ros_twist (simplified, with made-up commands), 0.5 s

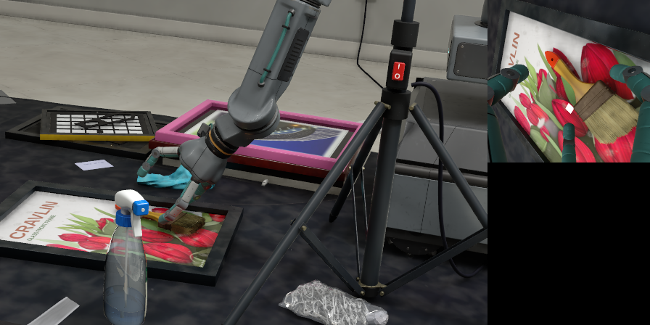R 661 276 64, 64 -6 -77, -76 7 -64, 108, tips 0 -61 146, 54 32 146, -54 32 146. Camera 208 1653 626, 21 -93 -32, -97 -24 8

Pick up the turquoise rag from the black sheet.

twist: {linear: {x: 0.035, y: -0.177, z: 0.034}, angular: {x: -0.02, y: 0.04, z: -0.25}}
gripper: {position: 0.098}
thumb: {thumb_x: 0.000, thumb_y: 0.003, thumb_z: 0.001}
index: {index_x: -0.009, index_y: -0.005, index_z: 0.001}
middle: {middle_x: 0.007, middle_y: -0.004, middle_z: 0.001}
